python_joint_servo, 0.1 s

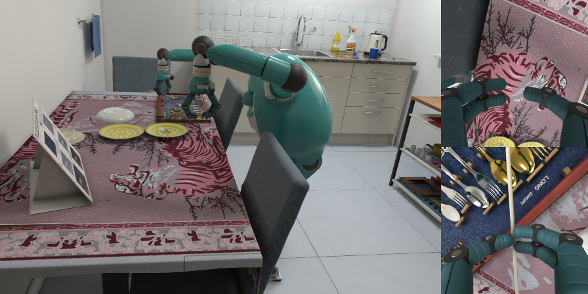R joints 86 75 -56 64 -92 91 138, 586 -471 104, 0 0 -100, 64 77 0, 0, tips 0 -10 129, 12 7 130, -12 7 130. L joints 109 113 -69 99 -71 103 34, 401 498 288, 0 0 -100, 94 34 0, 21, tips 0 20 130, 12 -18 130, -12 -18 130. Torso joints 397. Base. Camera 451 1707 690, -9 -92 -38, -100 8 6
right.servo_j([1.507, 1.316, -0.972, 1.113, -1.602, 1.587, 2.416])
right.gripper.move(0.000)
right.move_thumb(0.000, -0.010, 0.129)
right.move_index(0.012, 0.007, 0.130)
right.move_middle(-0.012, 0.007, 0.130)
left.servo_j([1.898, 1.980, -1.198, 1.724, -1.237, 1.797, 0.597])
left.gripper.move(0.021)
left.move_thumb(0.000, 0.020, 0.130)
left.move_index(0.012, -0.018, 0.130)
left.move_middle(-0.012, -0.018, 0.130)
torso.move(0.397)
base.move(0.000, 0.000, 0.000)

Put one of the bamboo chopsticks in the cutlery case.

right.servo_j([1.486, 1.347, -0.966, 1.121, -1.590, 1.578, 2.139])
right.move_thumb(0.000, -0.008, 0.128)
right.move_index(0.012, 0.005, 0.129)
right.move_middle(-0.012, 0.006, 0.129)
left.gripper.move(0.022)
left.move_thumb(0.000, 0.021, 0.130)
